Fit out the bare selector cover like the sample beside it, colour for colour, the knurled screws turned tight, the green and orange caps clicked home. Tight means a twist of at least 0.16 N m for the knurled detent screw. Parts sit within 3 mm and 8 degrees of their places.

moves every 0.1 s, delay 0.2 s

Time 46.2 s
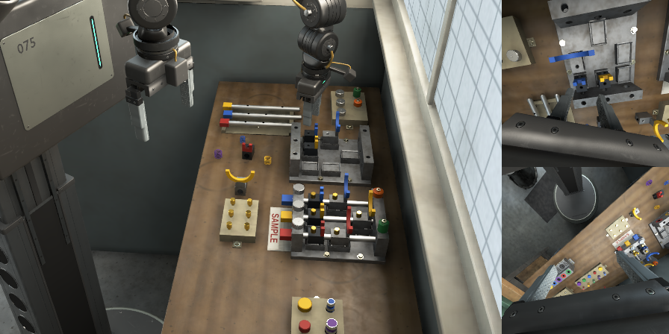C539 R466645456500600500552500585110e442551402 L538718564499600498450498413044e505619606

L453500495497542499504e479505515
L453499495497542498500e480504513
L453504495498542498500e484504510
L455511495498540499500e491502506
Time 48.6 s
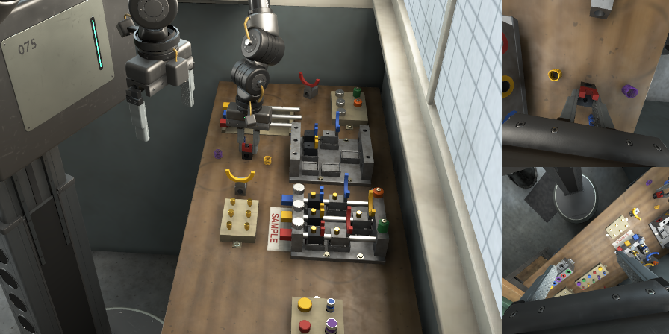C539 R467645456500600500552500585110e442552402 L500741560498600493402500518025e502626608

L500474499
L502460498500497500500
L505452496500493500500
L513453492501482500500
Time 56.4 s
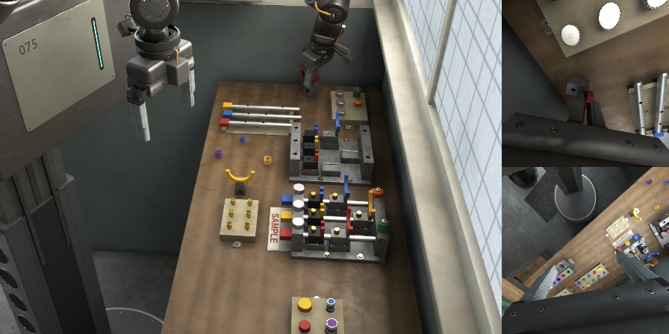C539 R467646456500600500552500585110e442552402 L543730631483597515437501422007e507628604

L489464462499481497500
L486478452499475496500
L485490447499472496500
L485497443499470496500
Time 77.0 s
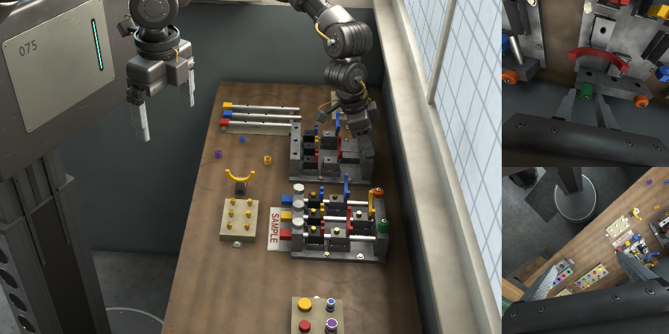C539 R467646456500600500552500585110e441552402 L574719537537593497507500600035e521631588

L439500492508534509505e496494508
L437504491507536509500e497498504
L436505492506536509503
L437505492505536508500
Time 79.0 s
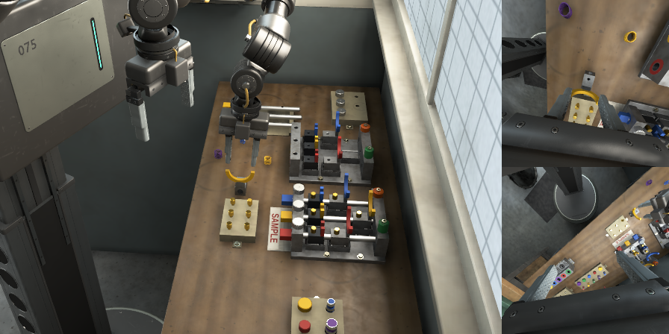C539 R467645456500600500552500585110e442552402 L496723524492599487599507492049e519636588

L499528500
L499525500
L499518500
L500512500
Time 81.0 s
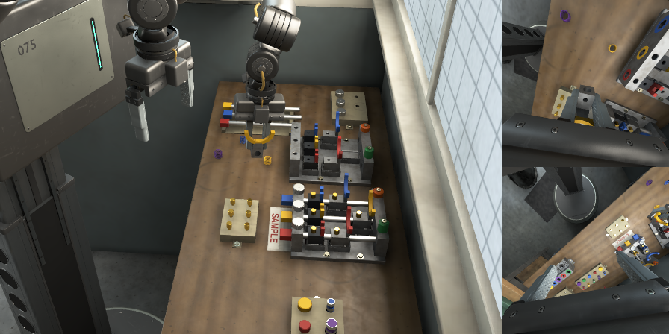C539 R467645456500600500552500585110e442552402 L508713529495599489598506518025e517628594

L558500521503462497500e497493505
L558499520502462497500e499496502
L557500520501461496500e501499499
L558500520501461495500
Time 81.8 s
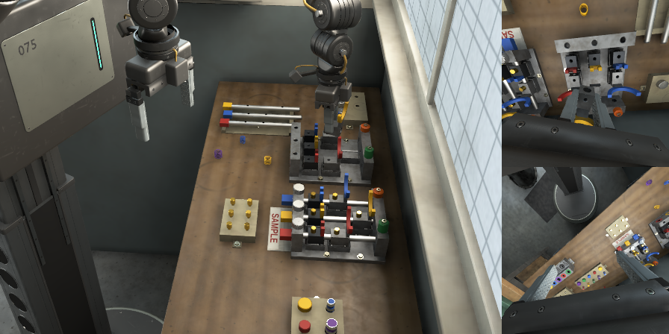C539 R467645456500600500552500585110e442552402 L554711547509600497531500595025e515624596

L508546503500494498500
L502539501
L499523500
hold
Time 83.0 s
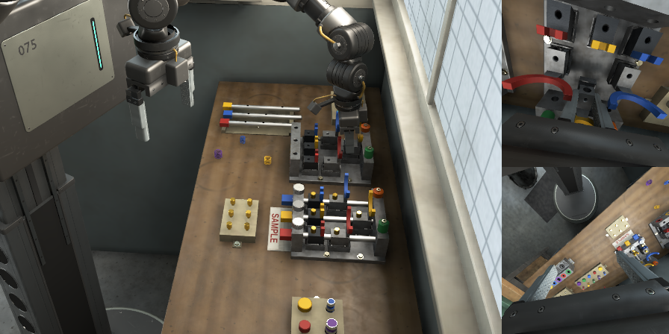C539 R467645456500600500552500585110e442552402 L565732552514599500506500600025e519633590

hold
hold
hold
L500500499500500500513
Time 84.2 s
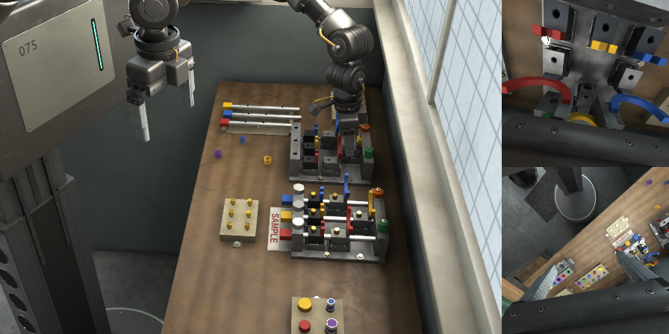C539 R467646456500600500552500585110e441552402 L565731551514599499506500600038e519631590

L471461506501500504500
L456475510501500506500
L448488513500500506500
L444497514500500507503
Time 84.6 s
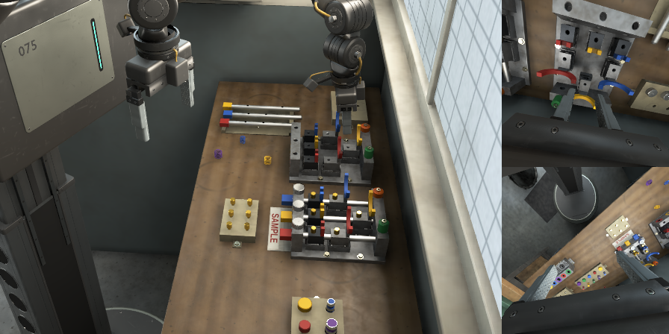C539 R467645456500600500552500585110e441552402 L562715552513599500506499600038e515625596

L443500516501500507500
L444500519501500508500
L446500524501499508500
L449500530501499509500
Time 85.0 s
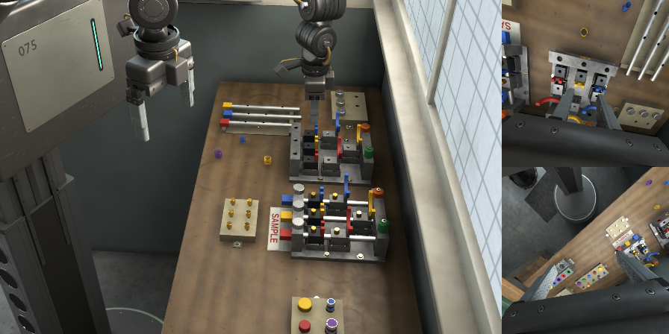C539 R467645456500600500552500585110e441552402 L538711557504600500506499600041e507622605

L453500536500500510500
L460500542500500510503
L468500547501500510500e466488522
L476502550501500509500e469491518
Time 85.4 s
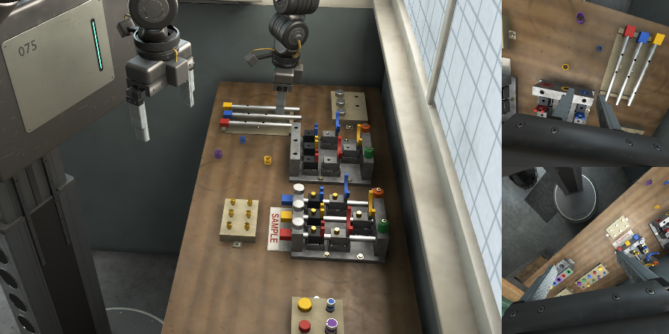C539 R467645456500600500552500585110e441552402 L518711568493600501506499600041e495617614

L483506552501500509500
L488517546501500508500
L491532537501500506500
L495540524501500503503
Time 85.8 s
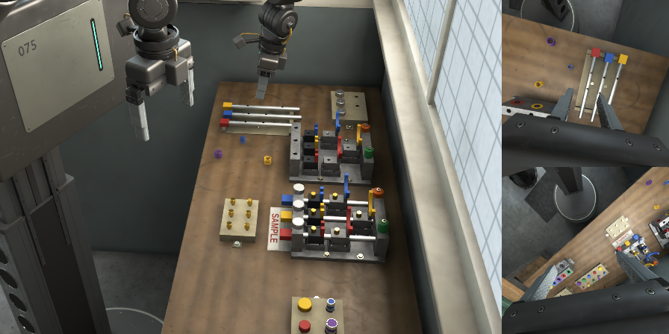C539 R467645456500600500552500585110e441552402 L506712588480598501506500600044e482613621

L498538512
L499527503500500500500
L499512500500500500500
hold
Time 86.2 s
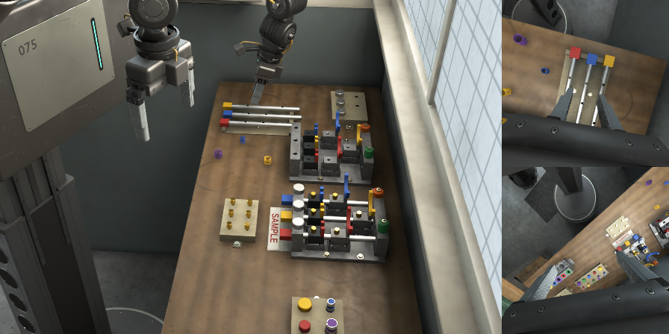C539 R467645456500600500552500585110e441552402 L504726599474597502506500600045e485615619

hold
hold
hold
hold
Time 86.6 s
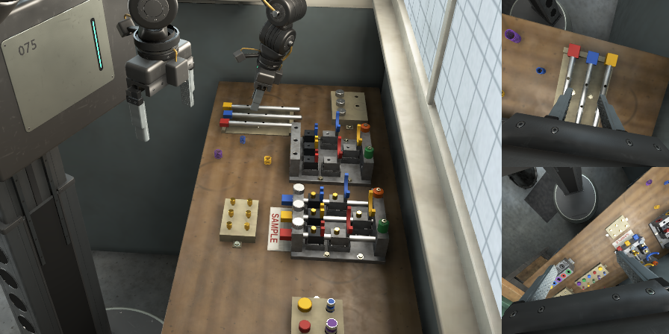C539 R467645456500600500552500585110e442552402 L503729599474597502506500600047e487616619

hold
L501510500500500500483
L502519500500500500481
L501524500
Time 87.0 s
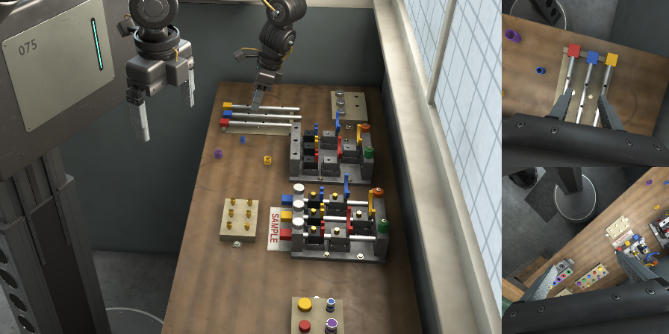C539 R467646456500600500552500585110e442552402 L504729599474597502506500600047e487616619

L501522500
L500517500
L500511500
L499505500
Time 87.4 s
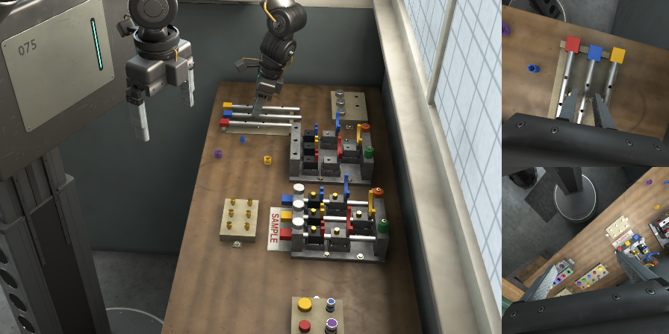C539 R467645456500600500552500585110e441552402 L504737599474596502506500600028e493619616

L499502500
hold
L500500500500500500472
hold
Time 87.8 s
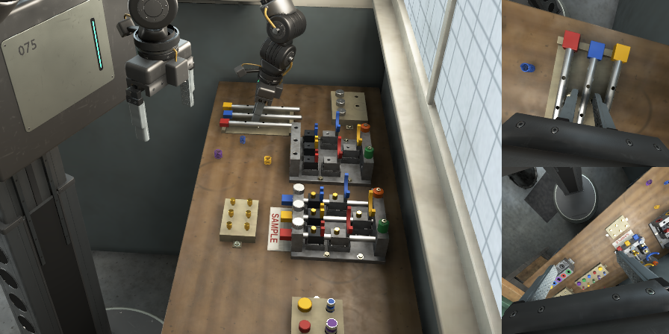C539 R467645456500600500552500585110e442552402 L504740599474597502506500600028e494621615

hold
hold
hold
hold
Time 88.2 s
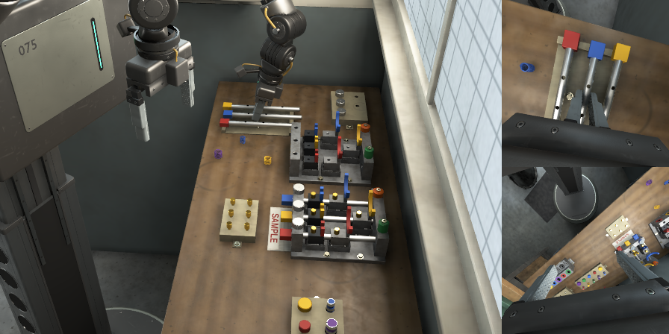C539 R467645456500600500552500585110e442552402 L504741599474597502506500600013e494621614

L500497499
L500487499
L499475497
L495464490
L491459480
L485465469e486494509
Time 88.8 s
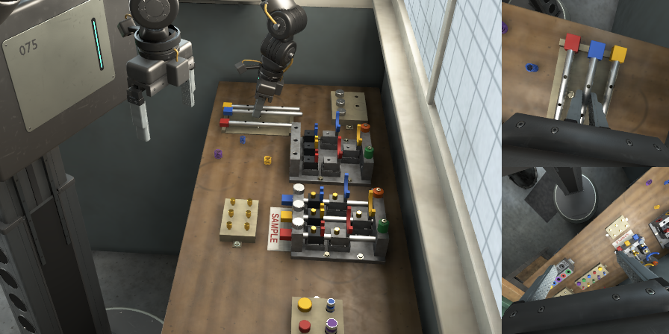C539 R467646456500600500552500585110e441552402 L504736599474597502506500600013e492619616

L480476460
L478489454
L479498454
L482513460
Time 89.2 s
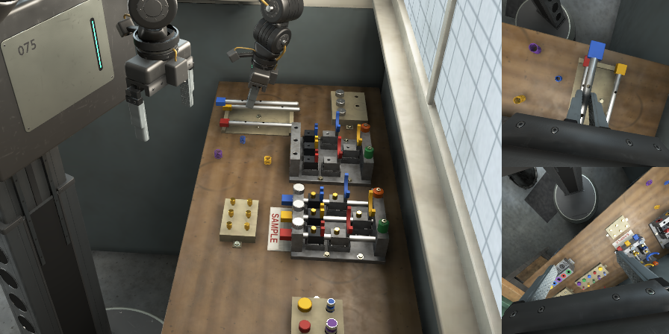C539 R466645456500600500552500585110e441552402 L499723587475597502506499600013e486616619

L485526470
L492531484
L497528494
L500517500
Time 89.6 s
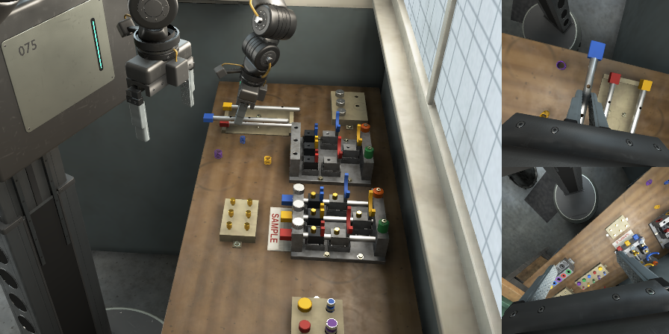C539 R467645456500600500552500585110e441552402 L492727571474597502506499600013e496621614

hold
hold
hold
hold
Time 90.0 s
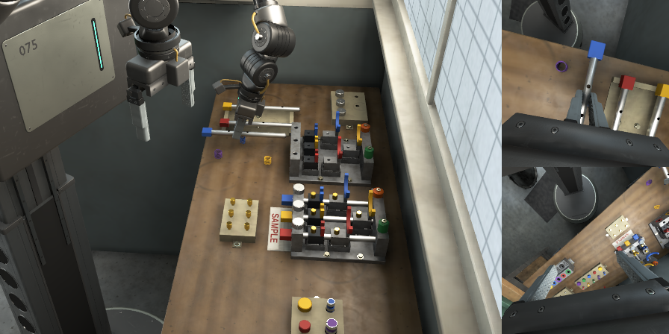C539 R467645456500600500552500585110e441552402 L492735570474596502506500600013e500624610

L500499499
hold
L505499499
L509498498500499500500
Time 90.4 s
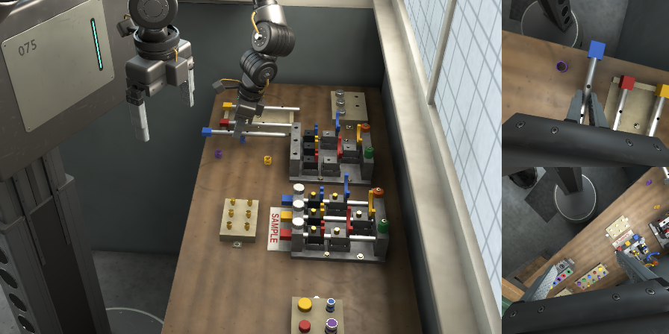C539 R467645456500600500552500585110e441552402 L491735570474597502506500600013e500624610

L512498498
L512499498
L516499498
L521499498
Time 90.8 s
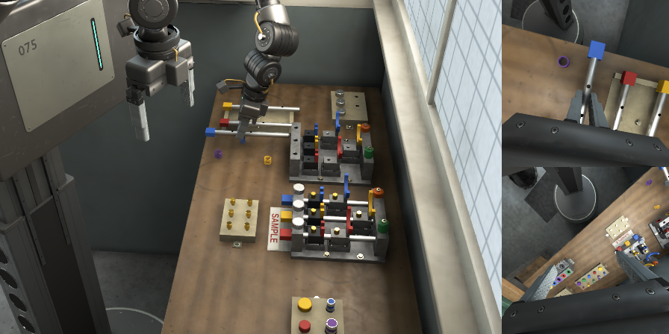C539 R467645456500600500552500585110e441552402 L494735570474596501505500600013e501625610

L525499498
L527499497
L527499497
L527499497
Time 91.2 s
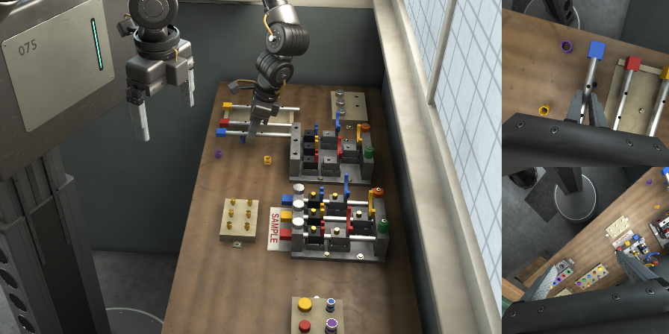C539 R467645456500600500552500585110e441552402 L502735569474596501505500600013e503625608

L526499497
L526499497
L526499497
L524499497e511499489
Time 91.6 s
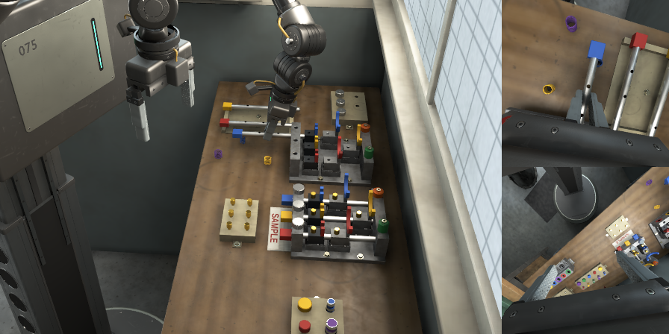C539 R467645456500600500552500585110e441552402 L512735569474596501505500600013e507627605

L515499498e508499492
L506498499
hold
hold
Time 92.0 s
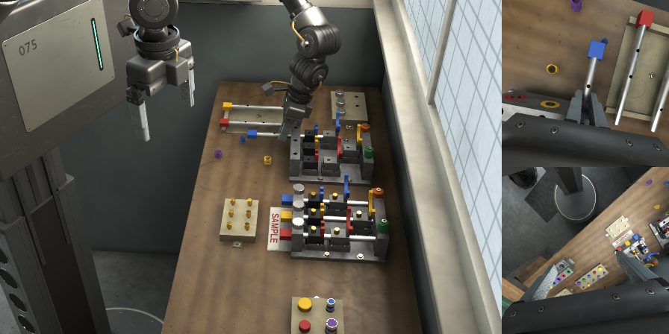C539 R467646456500600500552500585110e441552402 L522735568474596502505500600013e511627601

hold
hold
L500500499500500500520
hold
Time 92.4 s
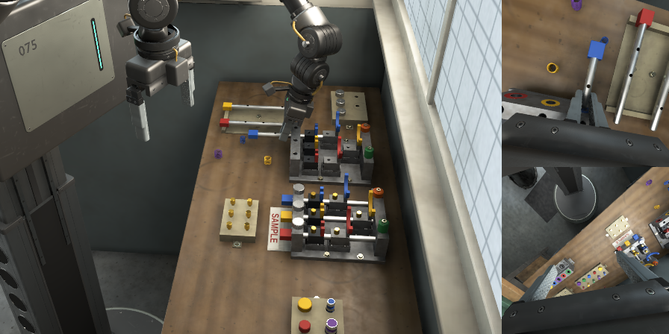C539 R467645456500600500552500585110e441552402 L523735568474596501505500600013e511628601

hold
L499499500
L497499501
L487499501
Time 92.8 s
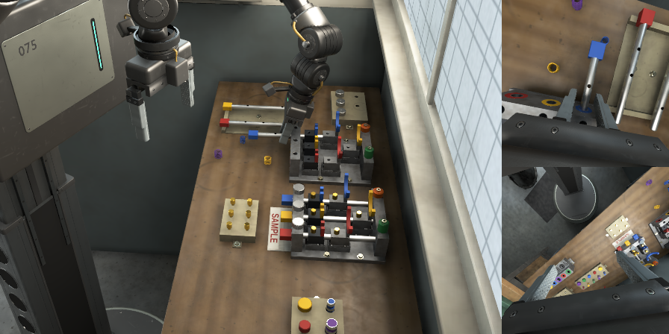C539 R467645456500600500552500585110e441552402 L523735568474596501505500600033e511628600

L474500502
L462500504
L455499505
L458498503
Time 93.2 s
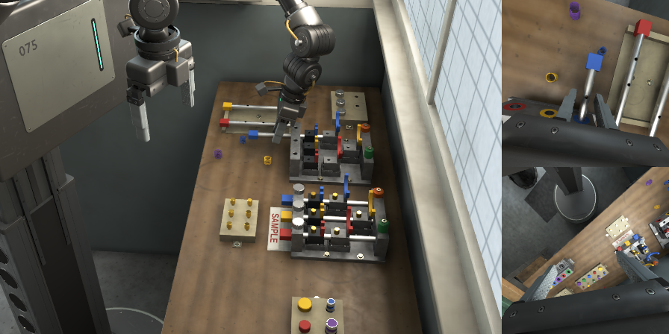C539 R467646456500600500552500585110e441552402 L516735568474596501505500600033e509627603

L467499502
L482500501
L492500501
hold
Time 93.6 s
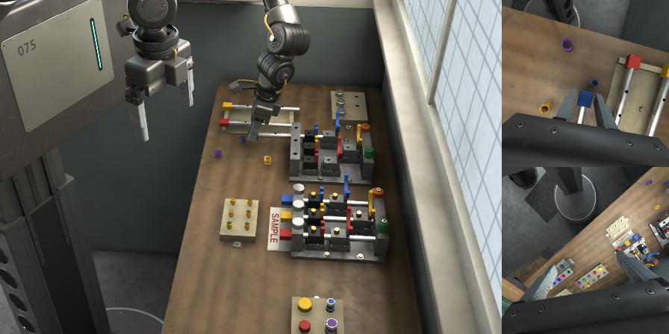C539 R466645456500600500552500585110e441552402 L501735569474597502505500600033e503625608

L500500500500501500500
L500500500500501500467
hold
hold
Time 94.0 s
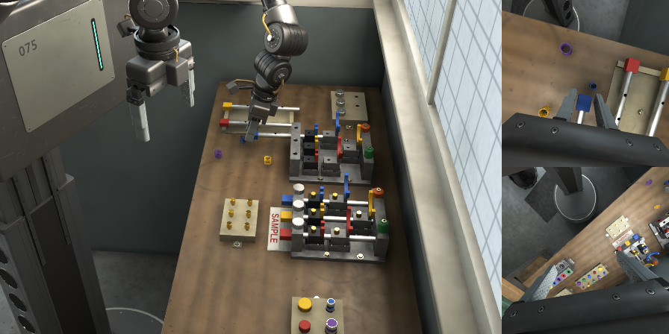C539 R467646456500600500552500585110e441552402 L500735569474597502506500600033e502625609

hold
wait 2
L501500499
L509500499
L519500498
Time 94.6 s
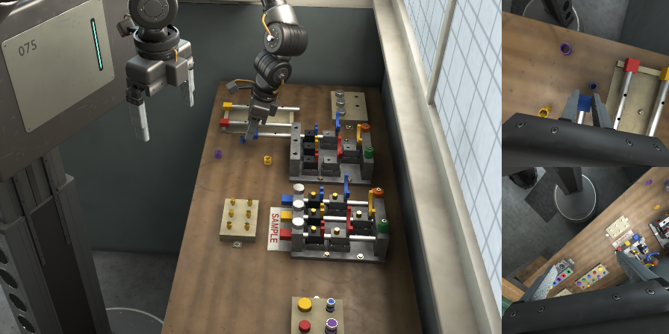C539 R467645456500600500552500585110e441552402 L500735569474597502506500600023e502625608

L525500497
L527500497
L526500497
L526500497500500499500
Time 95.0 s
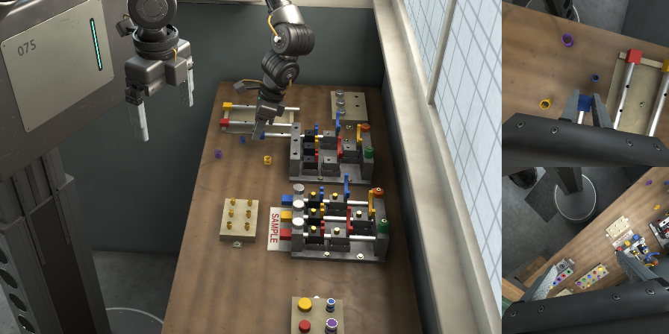C539 R466645456500600500552500585110e441552402 L506735569473596502506500600023e504626607

L525501497
L525501498
L520501498
L514501498
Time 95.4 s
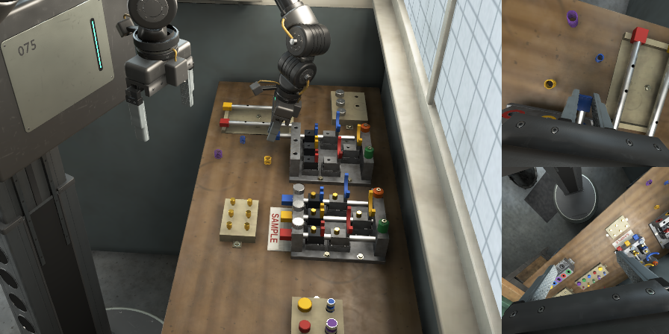C539 R466645456500600500552500585110e441552402 L516735568473596502505500600024e508627603

L508501499
hold
hold
hold
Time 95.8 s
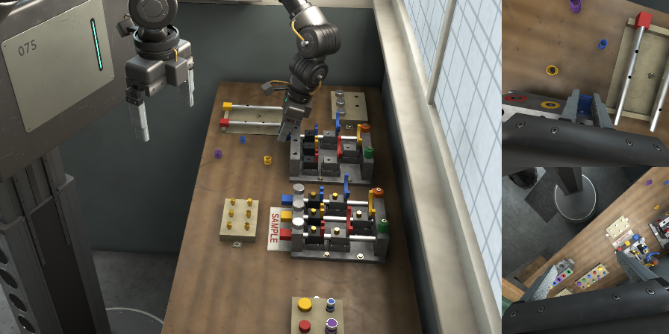C539 R467645456500600500552500585110e441552402 L522735568473596502505500600023e510628601

L500501499500500499510
hold
L500501499500500499511
L499500500500500500500
L499493501500501500500
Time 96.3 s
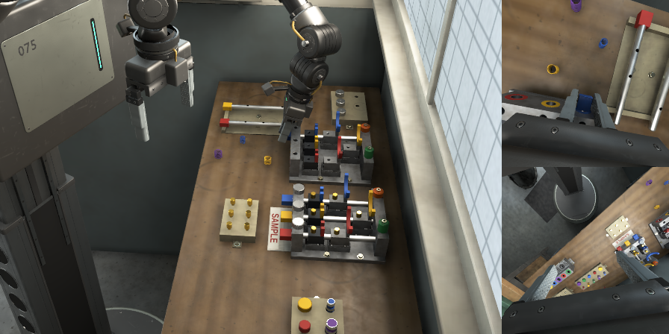C539 R467645456500600500552500585110e441552402 L522735568474596502505500600027e510628601

L499480502499503500500
L497474506496512500500
L494478512493526501500
L491487518490537501503
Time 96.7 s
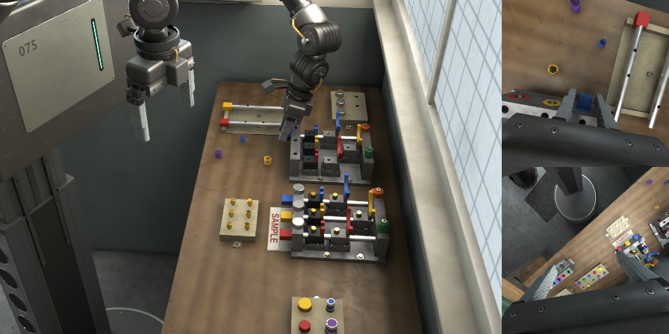C539 R467646456500600500552500585110e441552402 L522732568474597502507500600034e509627602

L491495519489540501500
L491499520489541501500
L492500519489542501500
L491500519489541501500
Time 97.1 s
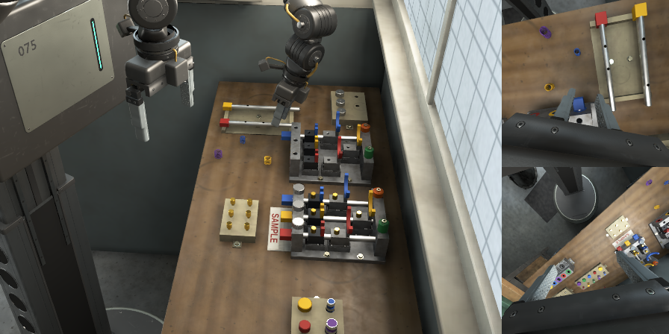C539 R467645456500600500552500585110e441552402 L519726574474597501549512586037e503623608

L491500519489541501500
L491499520489541501503
L491499520489542501500
L491500519489541501500
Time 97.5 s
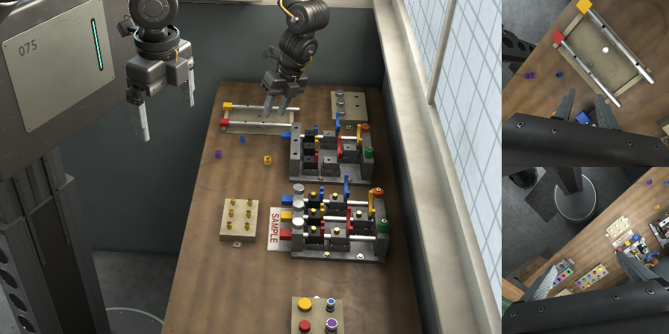C539 R467645456500600500552500585110e441552402 L516726581474597501584522550037e498621612

L491500519489541501500
Re500499500 L491500519489542501500e487497508
L491499519489542501500e487498509
L492499519489541501503
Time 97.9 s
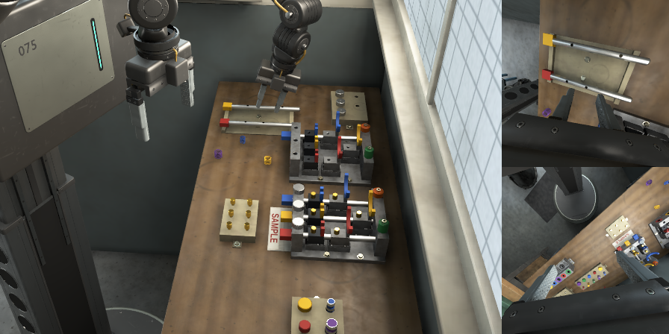C539 R467645456500600500552500585110e441552402 L512726589474597502596526493040e493618615

L491500520489541501500
L491500519489542501504
L491500519489542501500
L491499520489542501500
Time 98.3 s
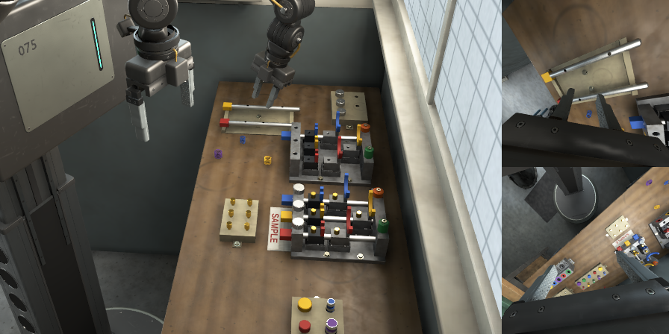C539 R467645456500600500552500585110e441552402 L508726598474597502570520432043e488617618

L491499520489542501500
L492503517490536501500e492497505
L495509512492528501500e498503501
L497510508496517501500
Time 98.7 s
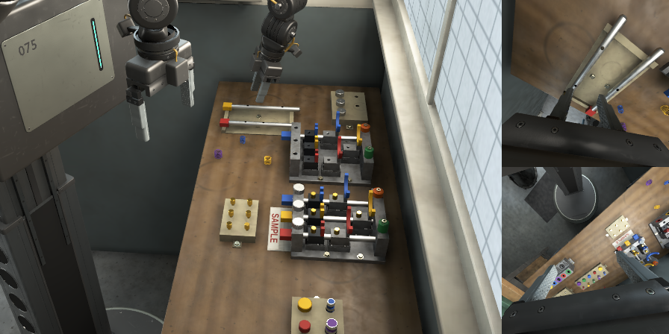C539 R467645456500600500552500585110e441552402 L505726605474597502527509404044e484614620

L498506503498508500500
hold
L499500499500500500500
hold
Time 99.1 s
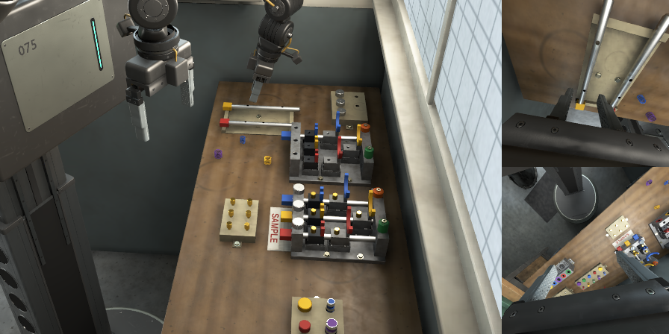C539 R467646456500600500552500585110e441552402 L503729609474597502493500400044e484615620

L500501500500500500485
L501509500500499500500
L502518500500499500484
L501523500500499500500
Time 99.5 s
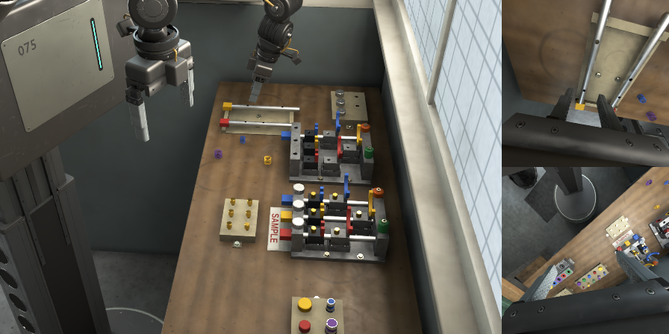C539 R467645456500600500552500585110e441552402 L502729609474597502493500400044e484615620

L501522501
L500517501
L499511500
L499505499
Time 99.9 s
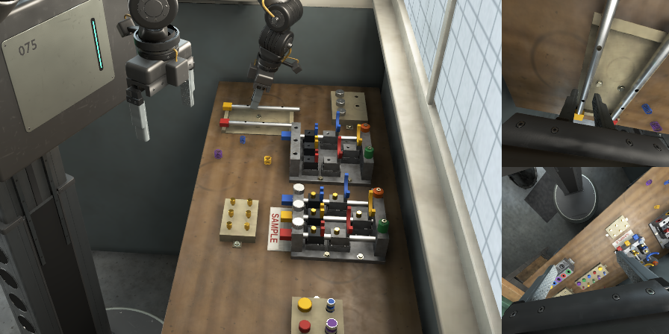C539 R467645456500600500552500585110e441552402 L503736609474596502494500400028e489618618

hold
hold
L500500500500500500472
hold
